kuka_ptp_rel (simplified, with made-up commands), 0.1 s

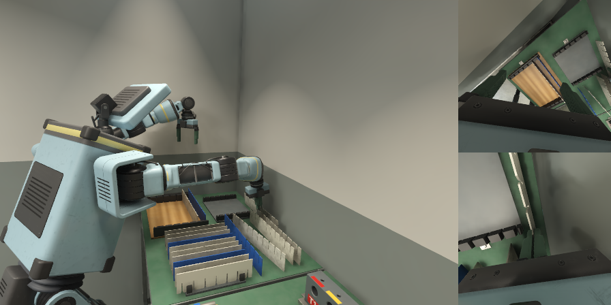R joints 116 28 -112 44 -80 70 -42, 691 -353 43, 14 -8 -99, 84 -52 16, 2. L joints 132 -1 -72 30 85 -115 40, 617 88 340, -1 0 -100, 12 -99 0, 110. Torso joints 433. Base. Camera -407 -979 580, 78 59 -20, 61 -79 3

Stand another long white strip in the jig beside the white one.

R: PTP_REL {A1 0.72, A2 0.24, A3 0.09, A4 0.49, A5 -0.01, A6 0.63, A7 0.15}
R: GRIP(0.0)
L: PTP_REL {A1 -0.02, A2 0.07, A3 0.02, A4 0.16, A5 0.02, A6 -0.02, A7 0.09}
